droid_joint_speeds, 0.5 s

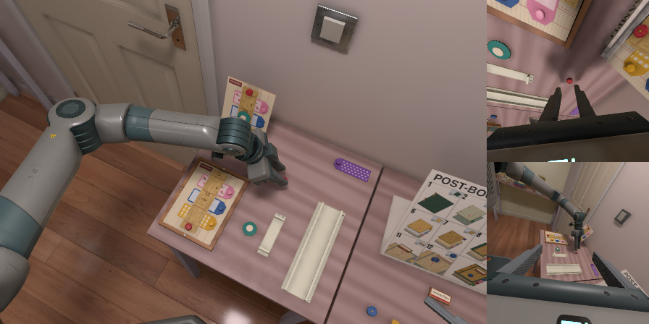R joints 23 50 21 123 -63 90 -41, 460 -293 1116, 25 89 -38, 95 -16 26, 128. L joints 73 32 -82 96 68 -61 16, 704 61 836, 32 -37 -87, 75 67 -1, 33. Torso joints 662. Base. Camera 309 -94 1735, 36 26 -89, 59 -81 0

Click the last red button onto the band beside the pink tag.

[0.00, 0.00, 0.00, 0.00, 0.00, 0.00, 0.00, 0.00, -0.01, -0.03, 0.00, -0.04, -0.04, 0.00, 0.06, 0.74, 0.000, 0.000, 0.000, 0.000]
